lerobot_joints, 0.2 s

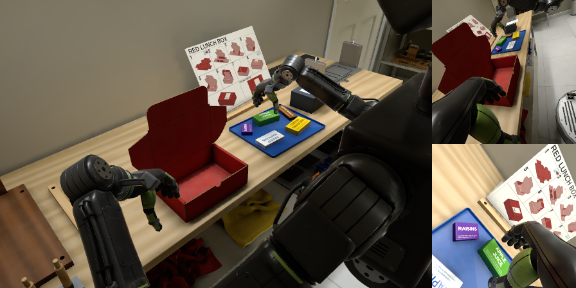R joints 41 32 -24 92 23 -84 11, 592 -311 897, 3 -24 -97, 100 7 1, 67, tips 15 6 124, 21 88 126, 4 88 125, -13 89 122, -27 90 109. L joints 20 53 4 108 98 -96 -26, 379 290 961, -18 -20 -96, -51 85 -8, 75, tips 15 -1 124, 21 -92 125, 4 -91 125, -12 -92 122, -27 -93 108. Torso joints 402. Base. Camera -67 532 1482, 61 -54 -58, -68 -74 -3
{"right_j1.pos": 41.2, "right_j2.pos": 32.4, "right_j3.pos": -23.9, "right_j4.pos": 92.1, "right_j5.pos": 22.8, "right_j6.pos": -84.4, "right_j7.pos": 11.1, "right_grip.pos": 70, "right_thumb_x.pos": 14.7, "right_thumb_y.pos": 5.6, "right_thumb_z.pos": 124.5, "right_index_x.pos": 20.7, "right_index_y.pos": 87.9, "right_index_z.pos": 125.6, "right_middle_x.pos": 4.3, "right_middle_y.pos": 88.0, "right_middle_z.pos": 125.1, "right_ring_x.pos": -12.6, "right_ring_y.pos": 89.2, "right_ring_z.pos": 122.0, "right_little_x.pos": -27.3, "right_little_y.pos": 90.2, "right_little_z.pos": 108.9, "left_j1.pos": 19.7, "left_j2.pos": 52.7, "left_j3.pos": 3.6, "left_j4.pos": 108.0, "left_j5.pos": 97.9, "left_j6.pos": -96.5, "left_j7.pos": -26.4, "left_grip.pos": 78, "left_thumb_x.pos": 15.2, "left_thumb_y.pos": -1.5, "left_thumb_z.pos": 124.5, "left_index_x.pos": 21.3, "left_index_y.pos": -91.8, "left_index_z.pos": 125.0, "left_middle_x.pos": 3.6, "left_middle_y.pos": -91.3, "left_middle_z.pos": 125.2, "left_ring_x.pos": -12.3, "left_ring_y.pos": -92.5, "left_ring_z.pos": 122.1, "left_little_x.pos": -27.4, "left_little_y.pos": -93.5, "left_little_z.pos": 107.6, "t1.pos": 401.9, "forward.pos": 0.0, "left.pos": 0.0, "turn_left.pos": 0.0}

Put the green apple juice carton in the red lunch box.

{"right_j1.pos": 43.3, "right_j2.pos": 30.3, "right_j3.pos": -24.2, "right_j4.pos": 86.2, "right_j5.pos": 16.9, "right_j6.pos": -84.6, "right_j7.pos": 16.6, "right_grip.pos": 70, "right_thumb_x.pos": 14.5, "right_thumb_y.pos": 5.4, "right_thumb_z.pos": 124.4, "right_index_x.pos": 20.7, "right_index_y.pos": 88.3, "right_index_z.pos": 125.5, "right_middle_x.pos": 4.3, "right_middle_y.pos": 88.2, "right_middle_z.pos": 125.2, "right_ring_x.pos": -12.6, "right_ring_y.pos": 89.0, "right_ring_z.pos": 122.0, "right_little_x.pos": -27.5, "right_little_y.pos": 90.0, "right_little_z.pos": 108.4, "left_j1.pos": 19.7, "left_j2.pos": 52.7, "left_j3.pos": 3.6, "left_j4.pos": 108.0, "left_j5.pos": 97.9, "left_j6.pos": -96.5, "left_j7.pos": -26.4, "left_grip.pos": 78, "left_thumb_x.pos": 15.2, "left_thumb_y.pos": -2.3, "left_thumb_z.pos": 124.0, "left_index_x.pos": 21.3, "left_index_y.pos": -91.8, "left_index_z.pos": 125.0, "left_middle_x.pos": 3.6, "left_middle_y.pos": -91.4, "left_middle_z.pos": 125.2, "left_ring_x.pos": -13.1, "left_ring_y.pos": -92.4, "left_ring_z.pos": 121.9, "left_little_x.pos": -27.4, "left_little_y.pos": -93.2, "left_little_z.pos": 108.5, "t1.pos": 401.9, "forward.pos": 0.0, "left.pos": 0.2, "turn_left.pos": 0.0}
